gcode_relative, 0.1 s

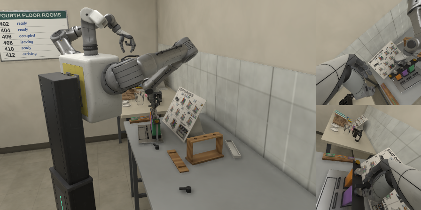R 551 166 1055, 2 1 -100, 91 40 2, 15, tips 16 32 133, 27 63 135, 7 64 134, -12 46 60. L 531 417 1406, 0 0 -100, -82 57 0, 33, tips 14 -26 134, 25 -75 136, 7 -75 135, -11 -44 71. Base. Camera -466 -1059 1550, 62 73 -30, 75 -66 -3

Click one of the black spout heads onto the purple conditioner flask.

T1 G91 G1 X-0.3 Y0.3 Z-1.1 A0.0 B0.0 C0.0 S0.1
